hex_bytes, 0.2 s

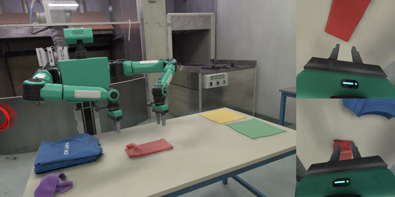R -211 428 1057, 3 100 -4, -56 5 83, 36. L 49 452 1185, 1 100 -5, -60 5 80, 40. Base. Camera 1383, -2 23 97, 100 7 0

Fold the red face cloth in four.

9C677F7887D17FB673AC780B7C68357C8807627A32800800800
